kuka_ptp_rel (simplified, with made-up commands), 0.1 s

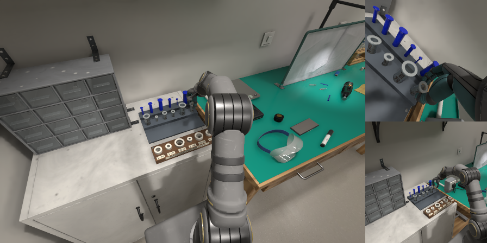R joints 24 31 -1 85 29 32 -44, 582 -180 60, 0 0 -100, 100 -1 0, 30, tips 13 18 104, 20 60 105, 6 60 105. Torso joints 537. Base. Head -24 46. Camera 13 125 603, 63 -28 -72, -41 -91 0

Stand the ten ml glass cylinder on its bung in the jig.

GRIP(21.9)
SET_thumb({thumb_x 0.1, thumb_y 1.3, thumb_z 0.0})
SET_index({index_x 0.0, index_y -2.6, index_z 0.0})
SET_middle({middle_x 0.0, middle_y -2.6, middle_z 0.0})
